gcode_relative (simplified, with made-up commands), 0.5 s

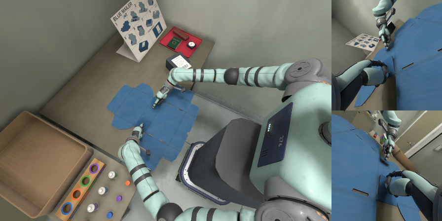R 555 -115 756, 8 18 -98, 42 89 20, 0, tips 28 66 80, 25 94 101, 4 34 54. L 556 109 756, 8 -17 -98, -41 89 -19, 0, tips 28 -66 79, 24 -94 101, 4 -34 54. Base. Camera 354 274 1574, 16 -40 -91, -89 -46 5

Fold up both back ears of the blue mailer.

T1 G91 G1 X-0.8 Y-7.4 Z4.1
T1 M100 (index) -0.9 -1.6 1.0
T2 G91 G1 X0.0 Y-1.1 Z6.3 A0.0 B0.0 C0.0 S0.6
T2 M100 (index) 0.3 3.0 1.2
